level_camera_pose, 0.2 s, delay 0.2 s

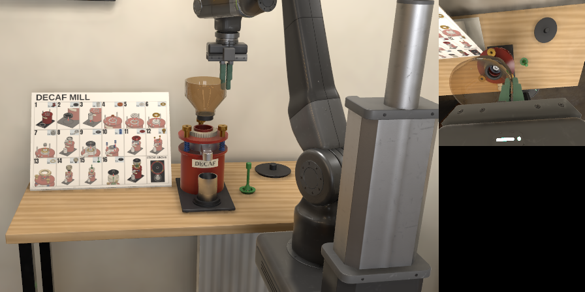R 29 326 1539, 0 100 0, 99 0 16, 4. Base. Camera 652, 1 32 95, 100 -3 0
R507581635500600500599500516004 B500500500

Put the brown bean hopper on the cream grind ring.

R506586634500600500599500516000
